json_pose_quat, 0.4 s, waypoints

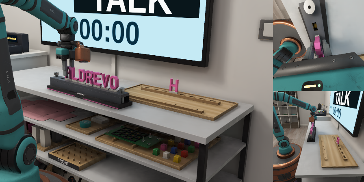R 349 335 95, 0 0 -100, 89 45 0, 28. Base. Camera 14 -1197 416, 40 88 -25, 91 -41 3
{"arm": {"position": [0.349, 0.335, 0.095], "rotation": [0.000, 0.524, 0.852, -0.001], "gripper": 0.028}, "base": [0.000, 0.000, 0.000]}

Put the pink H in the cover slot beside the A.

{"arm": {"position": [0.364, 0.327, 0.160], "rotation": [0.001, 0.524, 0.852, -0.001]}}
